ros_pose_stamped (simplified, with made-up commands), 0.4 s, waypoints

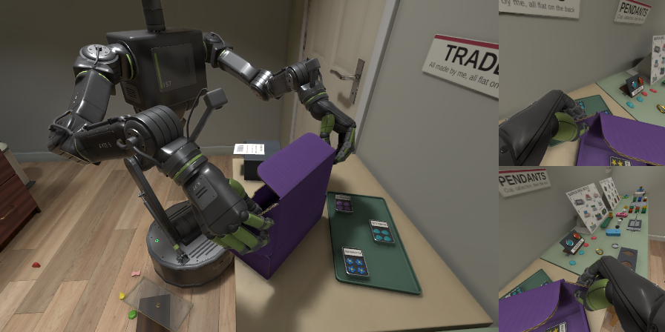R 720 -293 181, 33 60 -73, 83 -55 -8, 4, tips 15 38 123, 21 51 124, 4 63 124, -12 65 122, -28 59 110. L 723 -36 184, 25 -61 -75, -89 -45 6, 0, tips 15 -41 125, 21 -53 125, 4 -55 125, -13 -56 123, -27 -58 109. Base. Camera 879 -519 481, -53 63 -56, 76 65 0
right_pose: {position: {x: 0.7201, y: -0.2931, z: 0.1813}, orientation: {x: -0.824, y: -0.430, z: -0.306, w: 0.206}}
right_gripper: {position: 0.0036}
right_thumb: {thumb_x: 0.0153, thumb_y: 0.0384, thumb_z: 0.1234}
right_index: {index_x: 0.0213, index_y: 0.0512, index_z: 0.1245}
right_middle: {middle_x: 0.0041, middle_y: 0.0627, middle_z: 0.1242}
right_ring: {ring_x: -0.0125, ring_y: 0.0651, ring_z: 0.1215}
right_little: {little_x: -0.0275, little_y: 0.0587, little_z: 0.1096}
left_pose: {position: {x: 0.7233, y: -0.0359, z: 0.1840}, orientation: {x: 0.804, y: -0.479, z: 0.283, w: 0.209}}
left_gripper: {position: 0.0000}
left_thumb: {thumb_x: 0.0145, thumb_y: -0.0405, thumb_z: 0.1246}
left_index: {index_x: 0.0206, index_y: -0.0534, index_z: 0.1248}
left_middle: {middle_x: 0.0040, middle_y: -0.0550, middle_z: 0.1250}
left_ring: {ring_x: -0.0130, ring_y: -0.0557, ring_z: 0.1226}
left_little: {little_x: -0.0271, little_y: -0.0577, little_z: 0.1090}
base: {forward: 0.0000, left: 0.0000, turn_left: 0.000}

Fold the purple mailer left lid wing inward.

right_pose: {position: {x: 0.7040, y: -0.2861, z: 0.1794}, orientation: {x: -0.876, y: -0.286, z: -0.340, w: 0.189}}
right_gripper: {position: 0.0000}
right_thumb: {thumb_x: 0.0164, thumb_y: 0.0506, thumb_z: 0.1190}
right_index: {index_x: 0.0204, index_y: 0.0439, index_z: 0.1216}
right_middle: {middle_x: 0.0041, middle_y: 0.0622, middle_z: 0.1237}
right_ring: {ring_x: -0.0125, ring_y: 0.0634, ring_z: 0.1205}
right_little: {little_x: -0.0271, little_y: 0.0557, little_z: 0.1089}
left_pose: {position: {x: 0.7104, y: -0.0432, z: 0.1827}, orientation: {x: 0.867, y: -0.339, z: 0.309, w: 0.195}}
left_thumb: {thumb_x: 0.0166, thumb_y: -0.0585, thumb_z: 0.1176}
left_index: {index_x: 0.0201, index_y: -0.0453, index_z: 0.1213}
left_middle: {middle_x: 0.0041, middle_y: -0.0509, middle_z: 0.1233}
left_ring: {ring_x: -0.0122, ring_y: -0.0513, ring_z: 0.1210}
left_little: {little_x: -0.0270, little_y: -0.0568, little_z: 0.1088}
base: {forward: 0.0000, left: 0.0002, turn_left: 0.000}
